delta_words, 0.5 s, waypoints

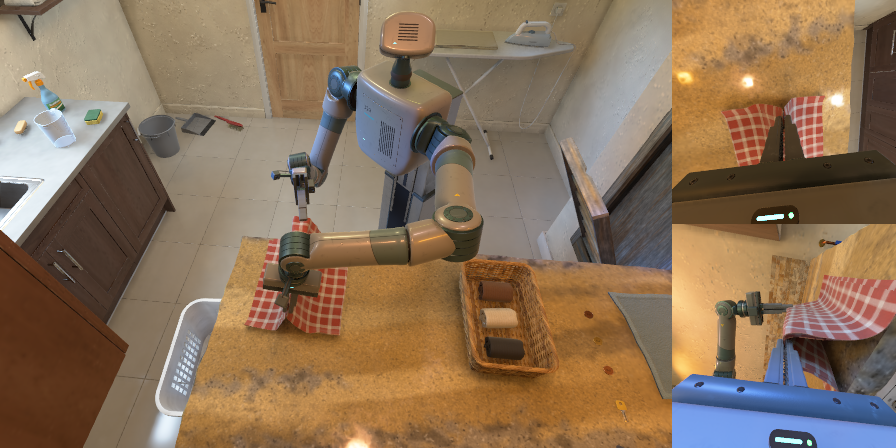R -106 877 747, 11 0 -99, 0 100 0, 3. L -131 894 459, -17 99 2, -98 -17 9, 4. Camera 1013, -1 77 64, 100 1 0

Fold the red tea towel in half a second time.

R left 110 up 80 near 10 tipaway 0 open 3 L left 100 up 80 near 10 tipaway 1 tipleft 16 open 2
